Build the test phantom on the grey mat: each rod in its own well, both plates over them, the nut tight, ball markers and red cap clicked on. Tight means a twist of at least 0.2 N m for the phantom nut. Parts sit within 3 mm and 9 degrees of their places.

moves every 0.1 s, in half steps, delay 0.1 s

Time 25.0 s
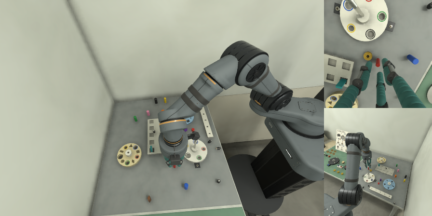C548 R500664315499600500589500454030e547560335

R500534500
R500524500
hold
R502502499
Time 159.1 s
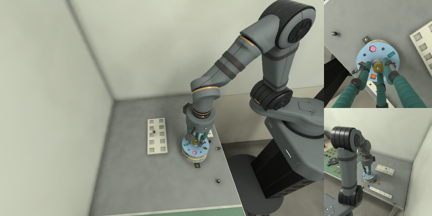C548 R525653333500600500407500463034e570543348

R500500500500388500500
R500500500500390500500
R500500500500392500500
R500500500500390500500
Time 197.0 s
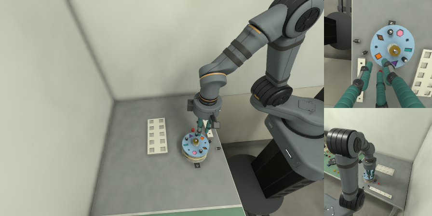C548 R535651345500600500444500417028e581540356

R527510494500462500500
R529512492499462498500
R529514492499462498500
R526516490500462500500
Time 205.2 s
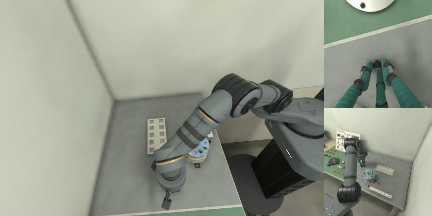C548 R497676293500600500414500450026e541572320

R500476500488490501500
R501486504482484501500
R500490506475478501500
R500492506471476502500
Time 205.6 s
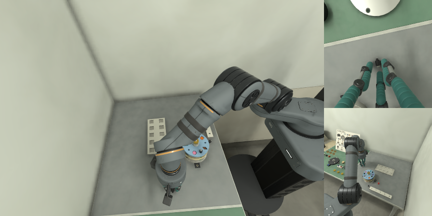C548 R497671293500600490418494443026e542569327

R500492508470476505500
R501492510471476506500
R500494513471476506500
R499496511471476508500
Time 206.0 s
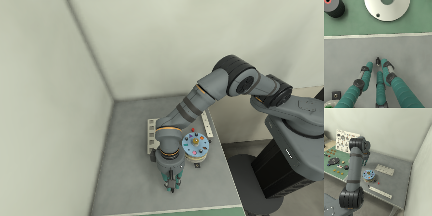C548 R497670295499595470430478432026e543569339

R501498510471476508500
R501498512472476510500
R501498512470478511500
R500498513470480513500
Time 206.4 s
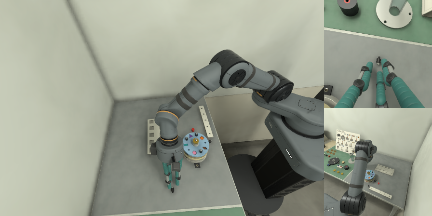C548 R497669297500587451445459427026e543572350

R501498512470480513500
R501498512469480515500
R500498513470480517500
R501500512472482517500
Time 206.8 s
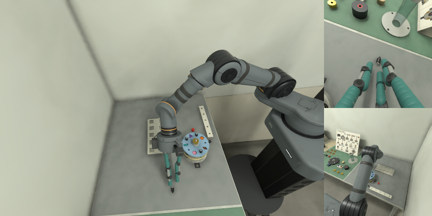C548 R497668300500574433461438432026e543579360

R501500510472482519500
R501500510470484519500e497554540
R501500512470486519500e499560540
R501504512471486521500e496556535
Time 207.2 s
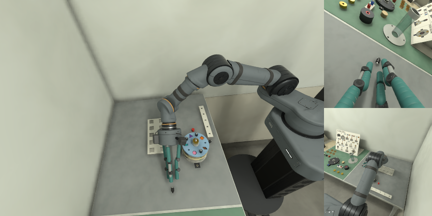C548 R497668302500558419479421443026e543590368

R501506510473488520500e496556530
R498506507475490520500e493558525
R501506504480492516500
R500506500486496510500
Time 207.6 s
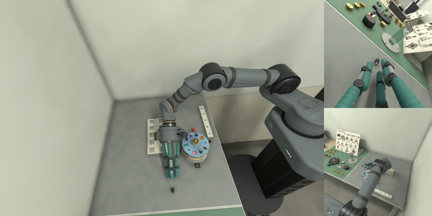C548 R497669304500542409496409458026e541601373

R500502500493498506500
hold
hold
hold
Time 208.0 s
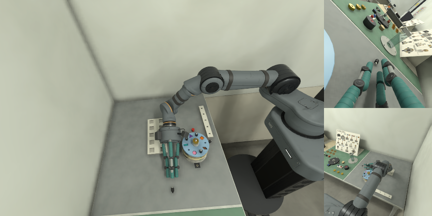C548 R497670304500538407501407462026e541603374

R500500492
R498500486
R499500482
R499502482
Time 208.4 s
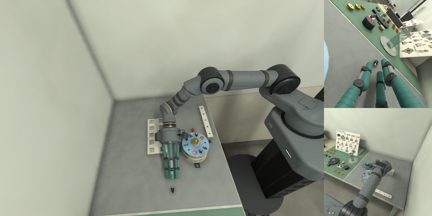C548 R496670302500538407500407462026e541603372

R499500484
R497500484
R497500484
R499500482
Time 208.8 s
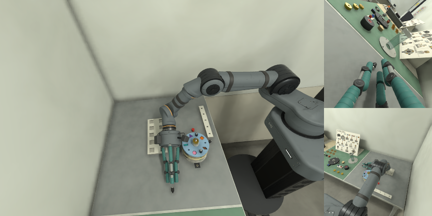C548 R496670298500538407500407462026e540603370

R499500484
R499500484
R497500484
R499500484
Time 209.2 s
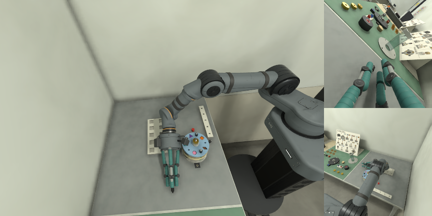C548 R496670295500538407500407462026e540603368

R498502486
R499504490
R499508496
R500514500
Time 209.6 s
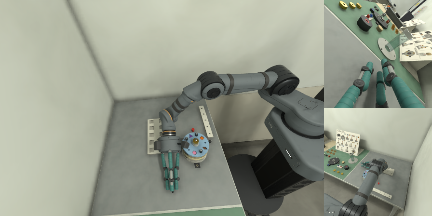C548 R496671292500538407500407462026e539603366

R499518502
R500520500500500500492
R500514500
R499512498500500500484
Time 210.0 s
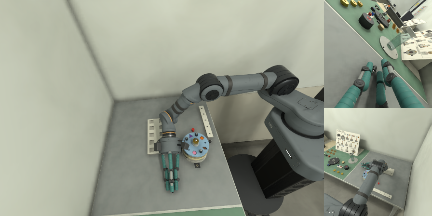C548 R496673293500537407500407463020e539606366

hold
hold
hold
hold
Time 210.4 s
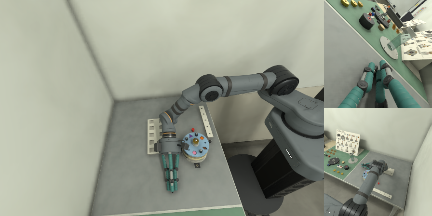C548 R496674293500537407500407463016e538607366

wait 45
R500506500
R500500500508502500500
R501494502515502500500
R501490502523500500500
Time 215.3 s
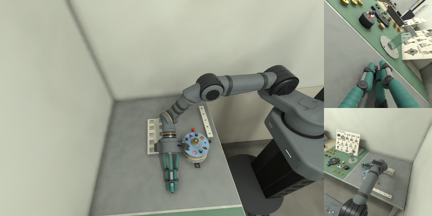C548 R496673293499542409500409458016e540603365

R501488502529498500500
R501490502535498500500
R503490503537500500500
R504490505537500500500
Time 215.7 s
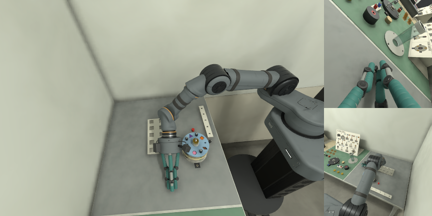C548 R496671293500562421500421438016e542589360

R506492507537500500500
R509494508537500500500
R509494508537500500500
R510496507537500498500
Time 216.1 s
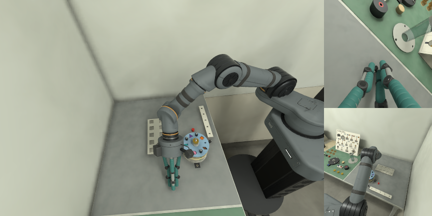C548 R498670295499581441500441419016e545577353

R511498509537498498500
R511500509537498500500
R511500509537500500500
R515500508537500500500
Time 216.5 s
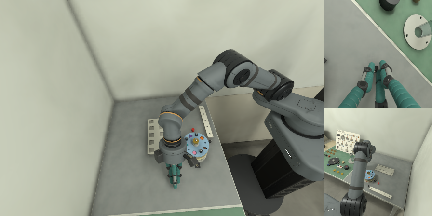C548 R500669297500593464500464407016e547569343

R513502509539500499500
R514504511539500499500
R512502511539500499500
R514502511539500499500
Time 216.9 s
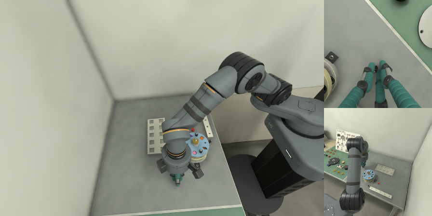C548 R503669299500600490500490400016e547566332

R514504511539500499500
R514506511539500499500
R512508511539500499500
R509508510537500500500
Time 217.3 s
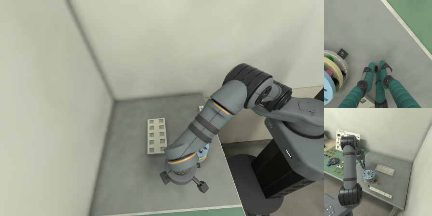C548 R505670301500598517500517402016e547568319

R509510508533500499500
R506508505527500498500
R503506503519500501500
R501502502511500501500
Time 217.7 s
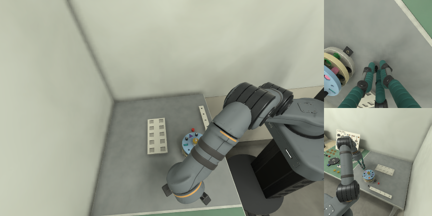C548 R506672302500593536500536407016e545573309

hold
hold
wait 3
R502502501
hold
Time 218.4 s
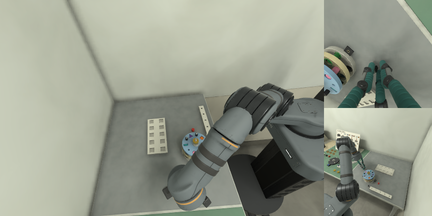C548 R506672303500593538500538407016e545573308

hold
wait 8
R500504500498500499500
R500506500496500499500
R499506502496500499500
